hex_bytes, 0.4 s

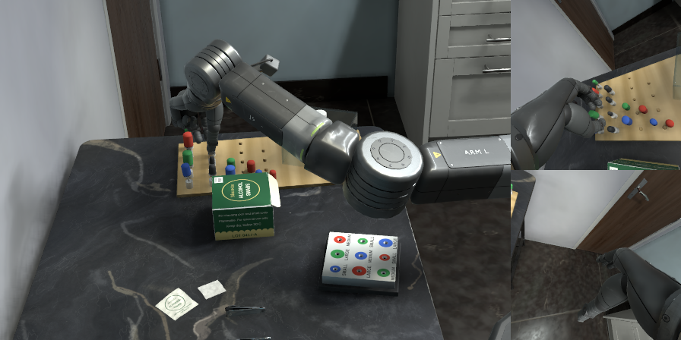R 252 560 1540, 0 100 0, -88 0 47, 96, tips 15 -12 123, 21 106 124, 4 106 125, -13 107 122, -28 104 102. L -123 709 1193, -2 100 4, 40 5 -91, 24, tips 14 -27 124, 23 -66 126, 6 -66 125, -10 -41 66, -22 -39 59. Camera 796, -3 55 84, 100 5 0

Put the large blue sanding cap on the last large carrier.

8037FE7FF8008008000008008008008008008008008008008008008008008008009398CE93A80882CB43C13800800800800800800800800800800800800800800800
